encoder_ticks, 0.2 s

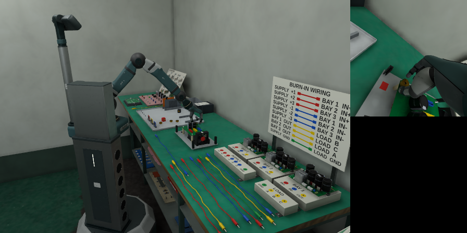R joints 63 33 106 4 0, 342 -516 878, 0 0 -100, 46 -89 0, 19, tips 16 22 125, 15 70 125, 6 44 74. Torso joints 581. Base. Camera -1329 -916 1527, 90 30 -33, 31 -95 -3
2763,2420,3258,2096,2049,19,16,22,125,15,70,125,6,44,74,581,0,0,2048

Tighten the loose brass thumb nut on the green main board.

2762,2413,3268,2093,2050,18,15,23,125,15,70,125,6,44,74,581,0,0,2048
